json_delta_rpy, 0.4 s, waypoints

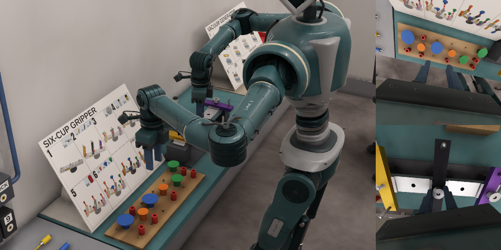R 384 0 103, 0 -1 -100, 31 -95 1, 26. L 324 420 171, 0 0 -100, 2 -100 0, 40. Base. Camera -351 1486 1027, 40 -76 -50, -88 -47 0

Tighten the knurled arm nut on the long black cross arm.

{"right": {"position": {"x": -0.5, "y": 0.6, "z": -0.1}, "rotation": {"roll": 0.4, "pitch": -0.2, "yaw": -53.3}, "grip": 0.00}}
